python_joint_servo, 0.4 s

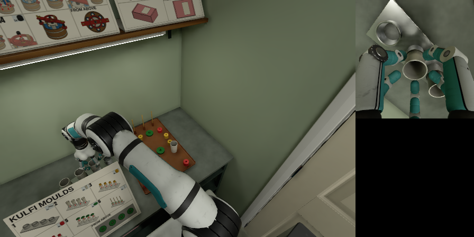R joints -19 63 64 0 53 -75, 702 227 91, 0 0 -100, -8 100 0, 55, tips 0 -35 146, 34 -11 147, 21 29 147, -21 29 147, -34 -11 147. Torso joints 781. Base. Camera 12 141 912, 59 -42 -69, -57 -82 0
arm.servo_j([-0.339, 1.095, 1.117, 0.000, 0.929, -1.309])
arm.gripper.move(0.055)
arm.move_thumb(0.000, -0.035, 0.146)
arm.move_index(0.034, -0.011, 0.147)
arm.move_middle(0.021, 0.029, 0.147)
arm.move_ring(-0.021, 0.029, 0.147)
arm.move_little(-0.034, -0.011, 0.147)
torso.move(0.781)
base.move(0.000, 0.000, 0.000)

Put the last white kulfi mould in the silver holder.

arm.servo_j([-0.266, 0.930, 1.318, -0.002, 0.893, -1.250])
arm.move_index(0.034, -0.012, 0.147)
arm.move_middle(0.021, 0.028, 0.147)
arm.move_ring(-0.021, 0.028, 0.147)
arm.move_little(-0.033, -0.012, 0.146)
